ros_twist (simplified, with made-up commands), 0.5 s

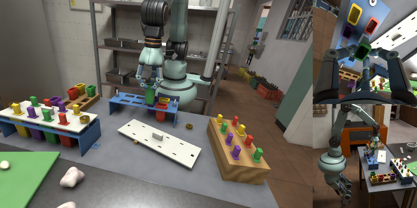R 401 -11 170, -3 -1 -100, 99 10 -3, 27, tips 0 -29 147, 13 12 143, -13 12 143. Base. Camera 947 177 383, -86 -24 -45, -31 95 8

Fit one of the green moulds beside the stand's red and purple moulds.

twist: {linear: {x: -0.002, y: -0.003, z: -0.030}, angular: {x: -0.01, y: 0.07, z: -0.02}}
gripper: {position: 0.012}
thumb: {thumb_x: 0.000, thumb_y: 0.000, thumb_z: 0.000}
index: {index_x: 0.000, index_y: 0.000, index_z: 0.000}
middle: {middle_x: 0.000, middle_y: 0.000, middle_z: 0.000}
cmd_vel: {linear: {x: 0.000, y: 0.000}, angular: {z: 0.000}}
